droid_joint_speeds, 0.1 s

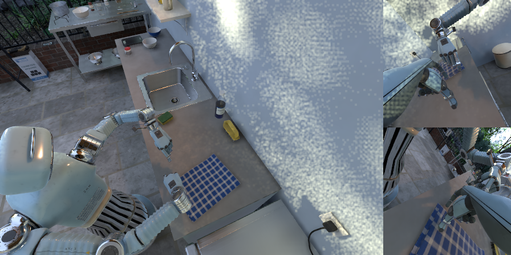R joints 81 1 -56 52 106 -82 -95, 411 247 940, 21 15 -97, -84 53 -10, 35, tips 16 48 128, 16 129 127, 7 70 82, -9 63 72, -20 61 63. L joints -31 50 54 130 99 -75 -25, 295 370 1005, -2 -5 -100, -88 48 -1, 49, tips 16 -38 127, 16 -139 127, 7 -69 82, -9 -63 72, -20 -61 63. Torso joints 399. Camera 647 8 1885, -25 54 -80, 92 38 -3

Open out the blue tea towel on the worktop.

[-0.01, 0.00, -0.02, 0.01, -0.04, 0.02, 0.01, 0.69, 0.000, 0.000, 0.000, 0.000, 0.000, 0.000, 0.000, 0.000, 0.000, 0.000, 0.000, 0.000, 0.000, 0.000, 0.000, 0.00, -0.01, 0.01, 0.00, 0.01, 0.00, -0.01, 0.55, 0.000, 0.000, 0.000, 0.000, 0.000, 0.000, 0.000, 0.000, 0.000, 0.000, 0.000, 0.000, 0.000, 0.000, 0.000, 0.000]
